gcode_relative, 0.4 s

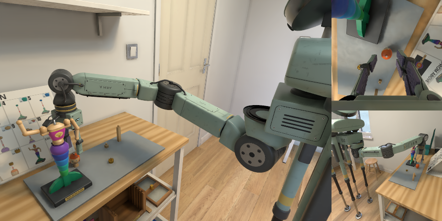R 803 226 91, 0 0 -100, 98 22 0, 50. Base. Camera 214 548 498, 48 -79 -39, -84 -54 5

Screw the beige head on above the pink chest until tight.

G91 G1 X0.0 Y-0.1 Z-17.4
